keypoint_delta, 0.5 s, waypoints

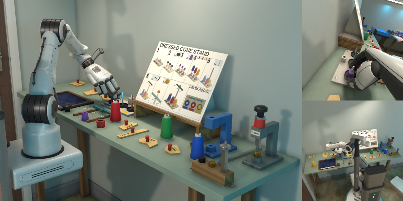R -199 639 2143, 34 93 16, 55 -5 -83, 36, tips 21 38 176, 34 95 178, 9 95 178, -14 57 92, -31 57 83. Base. Camera 1490, 0 30 96, 100 0 0

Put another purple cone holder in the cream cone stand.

R495476495500500505505499492t501496500i500504500m500504500r500500501l501499502
